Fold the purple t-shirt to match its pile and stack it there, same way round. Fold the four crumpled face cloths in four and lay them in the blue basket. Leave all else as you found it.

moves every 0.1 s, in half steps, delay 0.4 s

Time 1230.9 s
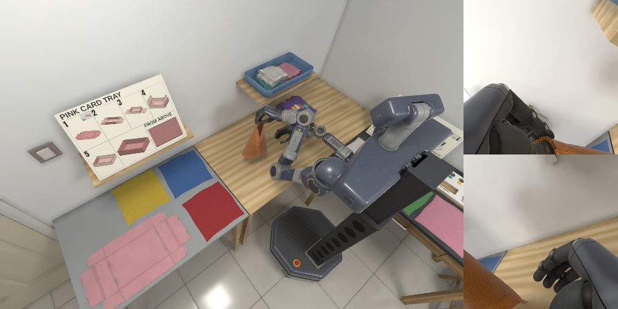C555 R576769470421537452446495584035t515522624i521572625m504572625r488572622l472574609e683769418 L538712452439579502559547435000t515463625i521449626m504450626r487453622l473451610e566749401

hold
hold
hold
hold
L493502501493502499500
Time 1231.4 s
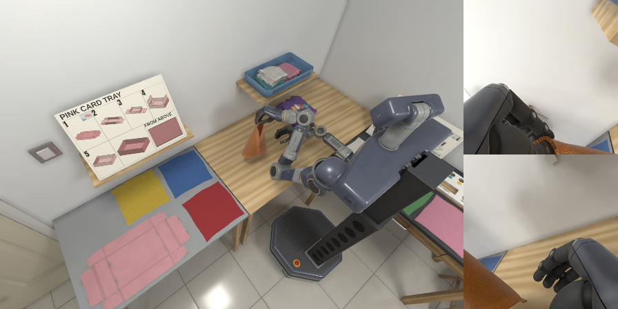C555 R576769470421537452446495584035t515522624i521572625m504572625r488572622l472574609e683769418 L538712452439579502559547435000t515463625i521449626m504450626r487453622l473451610e566749401

L483504503486504497500
L477506506482504496500
L473508507479506493500
L470508507477508492500
L469510508476508493500
L466510511473508493500
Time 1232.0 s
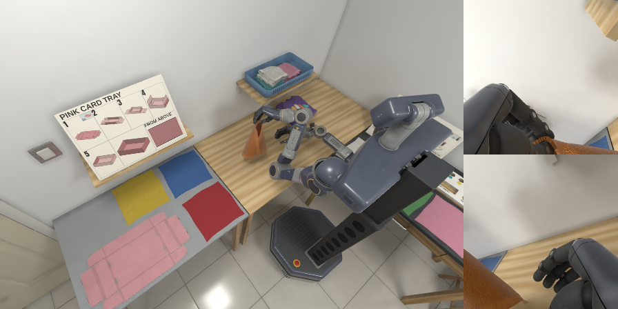C555 R576769470421537452446495584035t515522624i521572625m504572625r488572622l472574609e683769418 L534713453441581494559538428000t515463625i521449626m504450626r487453622l473451610e564748402

L466510511472510492500
L465510510472510492500
L465510510473508493500
L467510510473508493500
L469510511473508493500
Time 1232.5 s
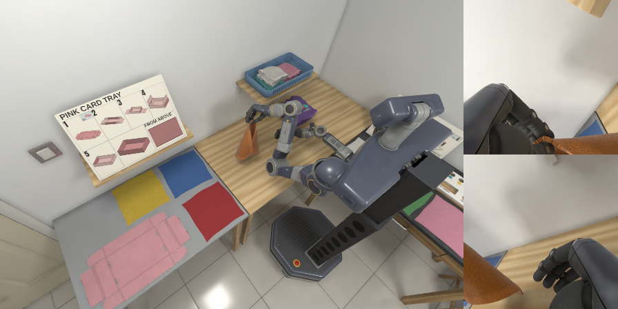C555 R576769470421537452446495584035t515522624i521572625m504572625r488572622l472574609e683769418 L525716455446582480555516418000t515463625i521449626m504450626r487453622l473451610e560742405

L470510510476508493500
L473508507479508496500
L477506506482506496500
L482506504484504496500
L490502501
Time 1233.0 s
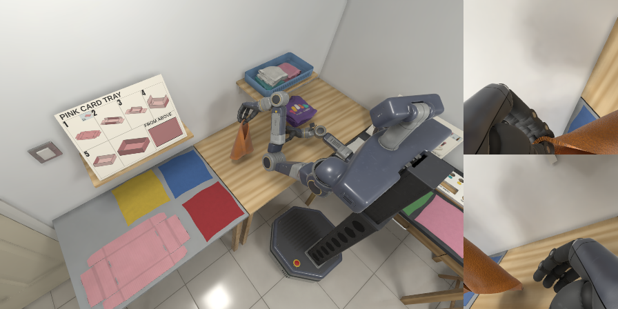C555 R576769470421537452446495584035t515522624i521572625m504572625r488572622l472574609e683769418 L515719458450578462548488413000t515463625i521449626m504451625r487453622l473451610e555735408

hold
hold
L503498497500502500500
hold
hold
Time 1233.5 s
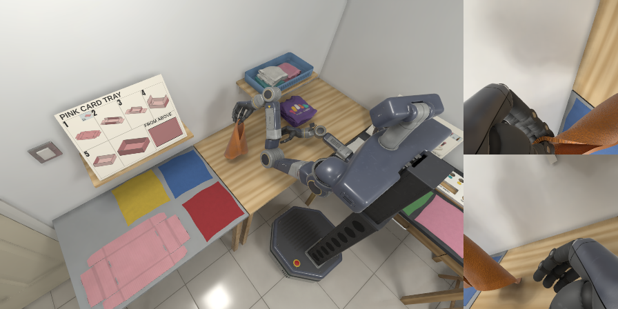C555 R576769470421537452446495584035t515522624i521572625m504572625r488572622l472574609e683769417 L512720459451575456545479413000t515462625i521449626m504451625r487453622l473451610e553732409

hold
hold
hold
hold
hold
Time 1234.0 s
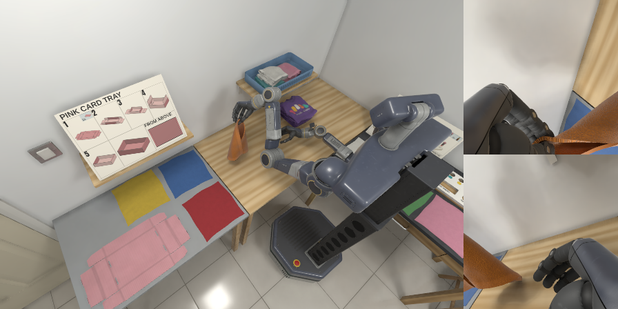C555 R576769470421537452446495584035t515522624i521572625m504572625r488572622l472574609e683769417 L512720459450575456545479413000t515462625i521449626m504451625r487453622l473451610e553732409

hold
hold
hold
hold
hold
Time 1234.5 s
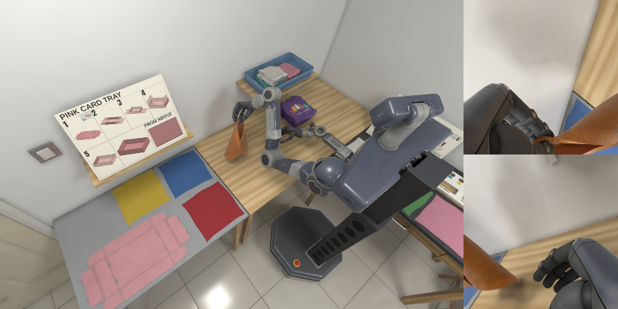C555 R576769470421537452446495584035t515522624i521572625m504572625r488572622l472574609e683769418 L512720459450575456545479413000t515462625i521449626m504451625r487453622l473451610e553732409

hold
hold
hold
hold
hold
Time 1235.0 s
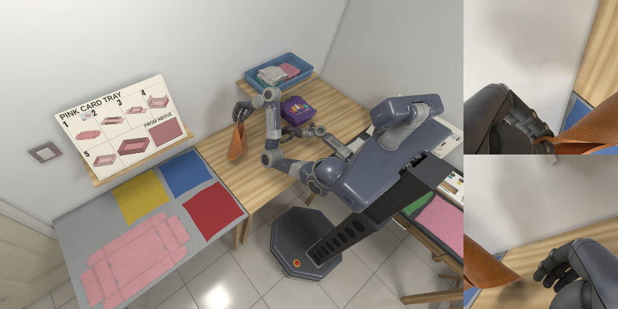C555 R576769470421537452446495584035t515522624i521572625m504572625r488572622l472574609e683769418 L512720459450575456545479413000t515462625i521449626m504451625r487453622l473451610e553732409

hold
hold
hold
hold
hold
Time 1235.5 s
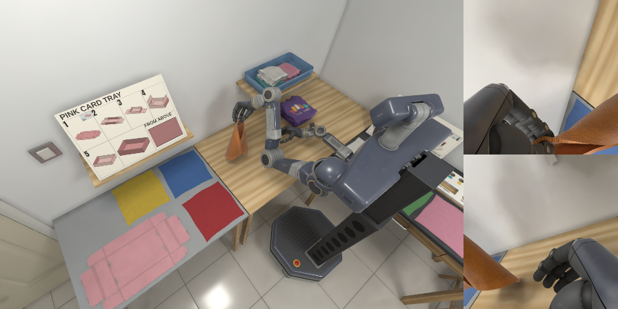C555 R576769470421537452446495584035t515522624i521572625m504572625r488572622l472574609e683769418 L512720459450575456545479413000t515462625i521449626m504451625r487453622l473451610e553732409

hold
hold
hold
hold
hold
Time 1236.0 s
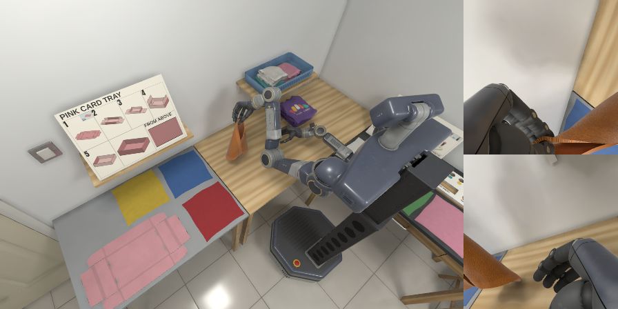C555 R576769470421537452446495584035t515522624i521572625m504572625r488572622l472574609e683769418 L512720459450575456545479413000t515462625i521449626m504451625r487453622l473451610e553732409

hold
hold
hold
hold
R493504501500502500500 L506492500506500500500
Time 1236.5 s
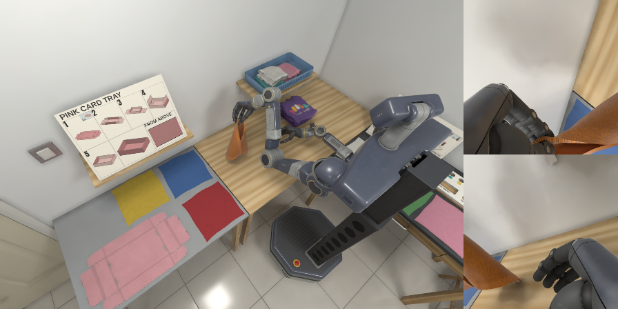C555 R576769470421537452446495584035t515522624i521572625m504572625r488572622l472574609e683769418 L512720459450575456545479413000t515462625i521449626m504451625r487453622l473451610e553732409

R483508503500504500500 L511486500510502501500
R479510504500506500500 L514484500513504501500
R476514504499508501500e511498534 L516482499514506500500
R472516506499508501500e510496541 L517478500517506500500
R469516508499508501500 L518476501518506501500
R466516508499508501500 L520474500518506501500
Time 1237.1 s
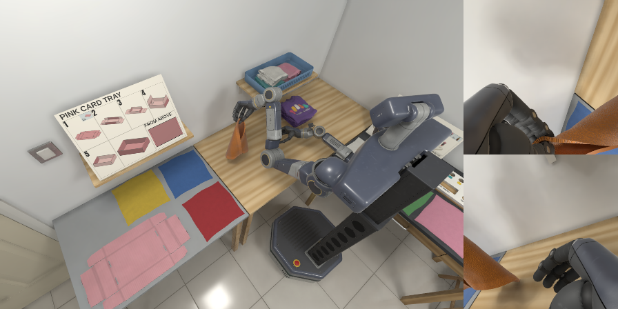C555 R573770471420537453448495585035t515522624i521572625m504572625r488572622l472574609e685769421 L514719460449577461544483412000t515462625i521449626m504451625r487453622l473451610e554732409

R467518510500508500500 L520474500520508500500
R466518508500508500500 L520476500520508500500
R465518507499510501500 L520476500520506500500
R466518508499510501500 L520476500520506500500
R469518508499508501500 L520476500518506501500
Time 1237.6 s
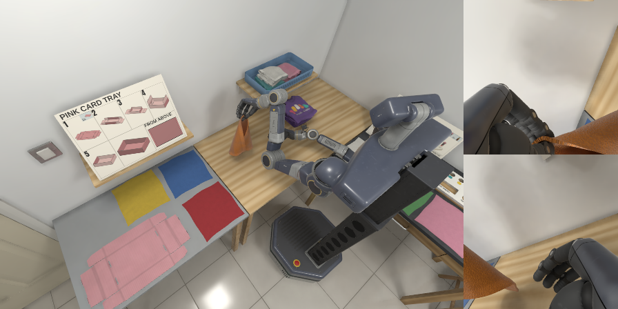C555 R564775474416536458454496589035t515522624i521572625m504572625r488572622l472574609e685767432 L518713461447582477539499408000t515462625i521449626m504451625r487453622l473451610e555734409

R472514506500508500500 L518478499518506501500
R475514506500508500500 L516480499517506500500
R477514506499506501500 L513484499514506500500
R483508506499504501500 L511486500510504501500
R490504501500504500500 L508492500506502500500
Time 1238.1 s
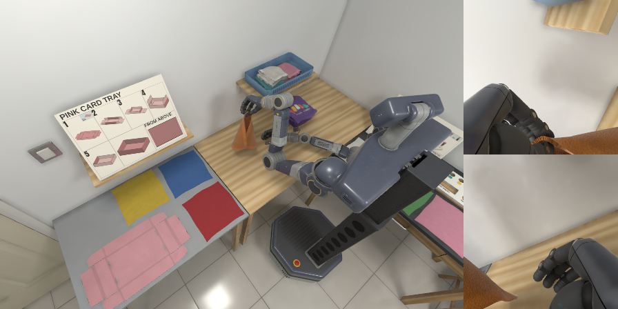C555 R555780477413535464461496592035t515522624i521572625m504572625r488572622l472574609e680766438 L523707462446584496532516407000t515462625i521449626m504451625r487453622l473451610e557736408

L504496499
hold
hold
hold
hold
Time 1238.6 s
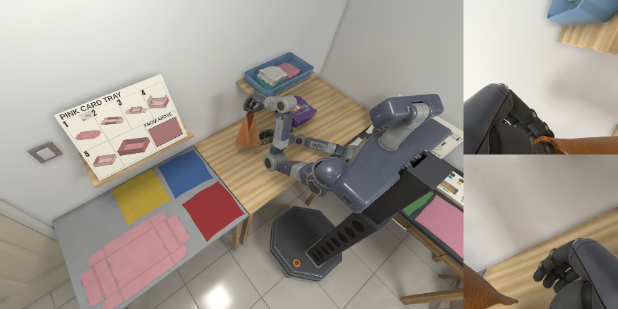C555 R549783478411534468465497594035t515522624i521572625m504572625r488572622l472574609e676766438 L526703463446584506529526408000t515462625i521449626m504451625r487453622l473451610e558737408

hold
hold
hold
hold
hold
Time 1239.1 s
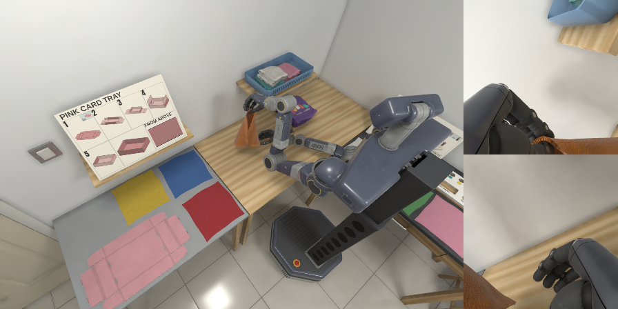C555 R550783478411534469465497594035t515522624i521572625m504572625r488572622l472574609e676766438 L526704463446584506529525408000t515462625i521449626m504451625r487453622l473451610e558737408

hold
hold
hold
hold
hold
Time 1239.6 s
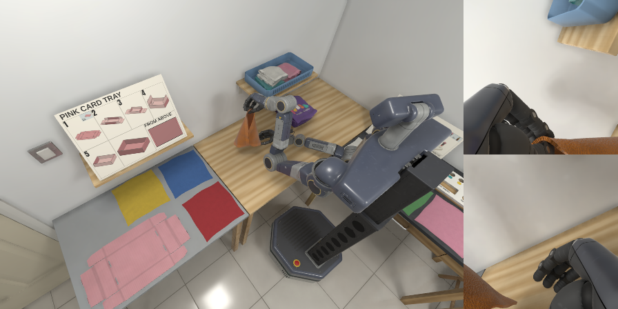C555 R550783478411534468465497594035t515522624i521572625m504572625r488572622l472574609e676766438 L526703463446584506529525408000t515462625i521449626m504451625r487453622l473451610e558737408

hold
hold
hold
hold
R496498493500506503500
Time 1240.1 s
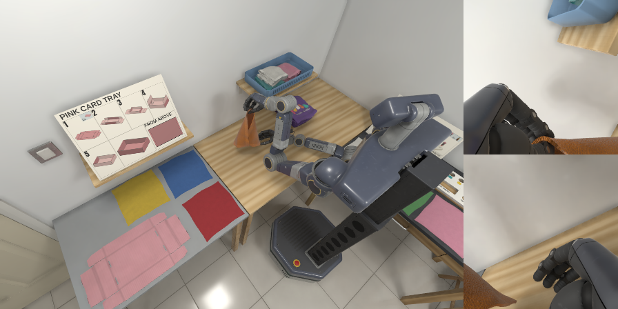C555 R550783478411534468465497594035t515522624i521572625m504572625r488572622l472574609e676766438 L526703463446584506529525408000t515462625i521449626m504451625r487453622l473451610e558737408

R489498489500514506500
R490502484499516504500
R493502487500514503500
R494502492500512503500
R494502494500512503500
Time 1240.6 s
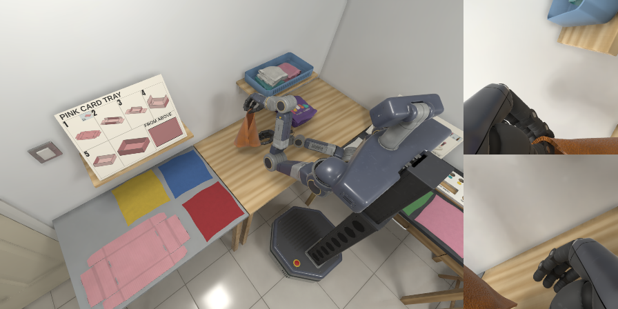C555 R548782477409532473470496595035t515522624i521572625m504572625r488572622l472574609e673767433 L526704463446584506529525408000t515462625i521449626m504451625r487453622l473451610e558737408

R496502493500512503500
R496500493500512503500
R494500492500512503500
R493498493500512503500
R494500492500510503500
